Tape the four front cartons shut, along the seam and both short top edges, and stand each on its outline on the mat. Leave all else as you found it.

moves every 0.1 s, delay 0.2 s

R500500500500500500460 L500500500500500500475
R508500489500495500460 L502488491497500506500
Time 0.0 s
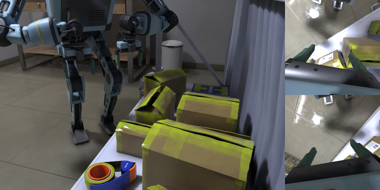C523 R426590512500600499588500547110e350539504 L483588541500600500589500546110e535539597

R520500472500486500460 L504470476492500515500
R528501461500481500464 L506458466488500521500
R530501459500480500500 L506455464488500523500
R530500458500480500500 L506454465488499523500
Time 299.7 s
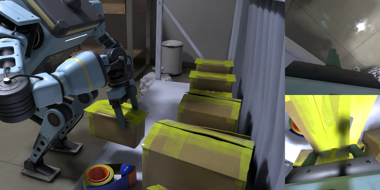C523 R488603429525596488542500591089e419560383 L473654562497600499479500598000e454587636

B504515507
B505518509
B505522510
B506525511
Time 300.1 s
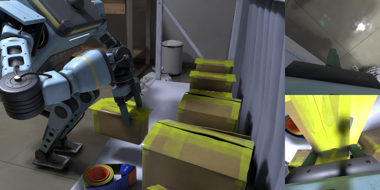C523 R492603435525596489541500591089e423560387 L475654568497600499478500597000e454587641

B507528513
B508530515
B508533516
B508535516
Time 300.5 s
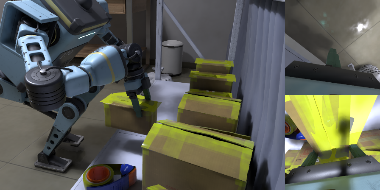C523 R502603450525596490537500593089e434560398 L479654583497600499474500597000e456587653

B508536517
B509537518
B509537518
B509537517
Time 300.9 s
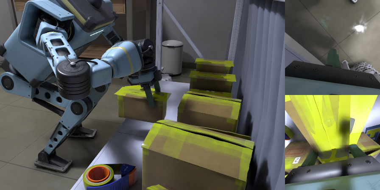C523 R513603471526596491532500595089e448560415 L484654602498600499469500595000e457587671

B509537517
B509536517
B509535517
B508533516
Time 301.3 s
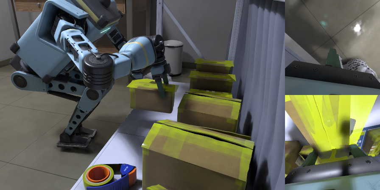C523 R525603493526596492527500596089e463560435 L489654623498600499464500593000e458587690

B507530514
B507528513
B506525512
B506522511
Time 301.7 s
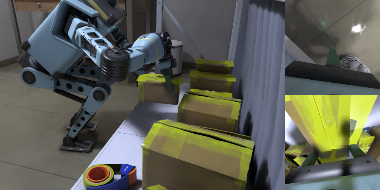C523 R534603513527596493523500597089e475560452 L492654641498600499460500591000e458587707

B505518509
B504514507
B502510505
B501506503
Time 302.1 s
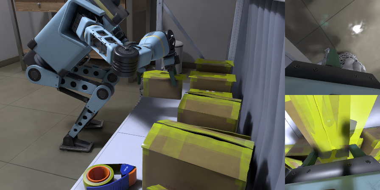C523 R539603526527596494519500598089e483560465 L493654653498600499457500590000e457587719

hold
hold
R502500500500501500500
R513500503500505500500
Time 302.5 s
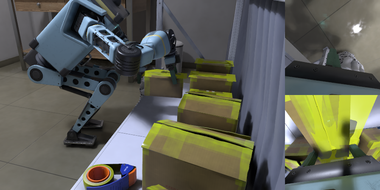C523 R541603530527596495519500598089e485560468 L493654656498600499456500590000e457587722

R526500506500508500500
R534500502500508500500
R538499495500505500500
R545499489500503500500
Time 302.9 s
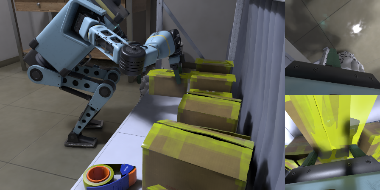C523 R548603531526596493527500596089e489561472 L493654656498600499456500590000e457587722

R552500486e519493517
R549500486e518492517
R542499487e516493517
R539499487
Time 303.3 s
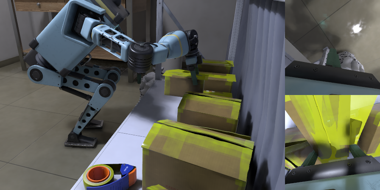C523 R569603526525596491531500595089e497560479 L493654656498600499456500590000e457587722

R539499487
R538500488
R534502489499500499500
R525509491
